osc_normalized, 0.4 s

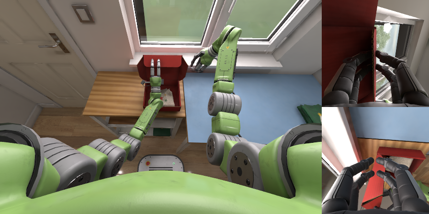R 667 -214 237, 25 34 -91, -97 3 -26, 4, tips 18 -10 147, 18 10 146, -18 10 146, -18 -10 146. L 666 31 281, 82 0 57, -57 -2 82, 0, tips 19 5 146, 18 -8 146, -18 -7 146, -18 5 146. Base. Head 0 62. Camera 97 0 775, 47 0 -88, 0 -100 0

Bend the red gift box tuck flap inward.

[0.000, 0.000, 0.000, 0.000, 0.000, 0.000, 0.94, 0.000, 0.000, 0.000, 0.000, 0.000, 0.000, 0.000, 0.000, 0.000, 0.000, 0.000, 0.000, -0.022, 0.005, 0.042, 0.008, 0.305, 0.015, 1.00, 0.000, 0.000, 0.000, 0.000, 0.000, 0.000, 0.000, 0.000, 0.000, 0.000, 0.000, 0.000, 0.000, 0.000, 0.000, 0.000, 0.000]
